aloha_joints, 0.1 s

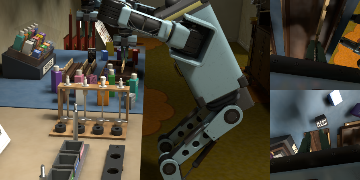R joints 128 38 -80 89 95 -105 -38, 556 -222 154, 1 -1 -100, -100 0 -1, 24. L joints 139 12 -98 119 -76 78 13, 343 -6 76, 0 0 -100, -100 2 0, 5. Torso joints 359. Base. Camera 262 1824 525, 1 -95 -31, -100 -3 4
[2.423, 0.212, -1.707, 2.075, -1.321, 1.369, 0.228, 0.05, 2.235, 0.669, -1.396, 1.560, 1.658, -1.831, -0.666, 0.22, 0.359, 0.000, 0.000, 0.000]

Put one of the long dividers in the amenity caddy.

[2.411, 0.221, -1.710, 2.073, -1.332, 1.353, 0.228, 0.00, 2.234, 0.669, -1.396, 1.559, 1.658, -1.831, -0.667, 0.22, 0.359, 0.000, 0.000, 0.000]
